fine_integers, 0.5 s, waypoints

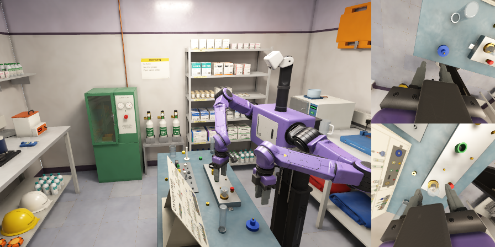R 440 91 151, 1 1 -100, -81 -58 -1, 59. L 370 371 202, 0 0 -100, 0 -100 0, 36. Base. Camera 850 1047 792, -22 -92 -32, -97 23 -1
44030,9125,15082,-27871,14280,-88,5902,36998,37112,20157,31410,-30,-35,3587,0,0,0

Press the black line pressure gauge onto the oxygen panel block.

52737,-9850,15096,-30187,8561,-28,6802,37053,37036,20155,31423,-29,-47,3587,1,1,5
